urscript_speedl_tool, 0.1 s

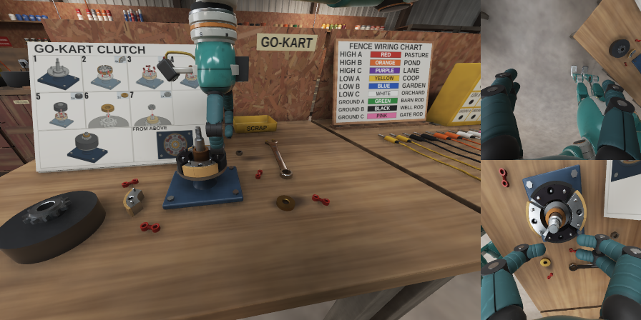R -34 118 264, 0 100 0, 0 0 100, 42, tips 0 -30 130, 12 29 131, -12 29 130. L -490 -214 -111, 0 100 0, 70 0 72, 126, tips 0 75 145, 12 -74 147, -12 -74 147. Base. Head -46 30. Camera 211, 0 50 87, 100 0 0

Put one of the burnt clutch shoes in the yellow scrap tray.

speedl(in_tool([0.000, 0.000, 0.000, 0.00, 0.00, 0.02]), a=5) # right
rq_move(170) # right
set_thumb([0.000, 0.000, 0.000]) # right
set_index([0.000, 0.000, 0.000]) # right
set_middle([0.000, 0.000, 0.000]) # right
speedl(in_tool([0.000, 0.000, 0.000, 0.00, 0.00, 0.00]), a=5) # left
rq_move(0) # left
set_thumb([0.000, 0.000, 0.000]) # left
set_index([0.000, 0.000, 0.000]) # left
set_middle([0.000, 0.000, 0.000]) # left
set_base([0.000, 0.000, 0.00])
set_head([0.00, 0.00])
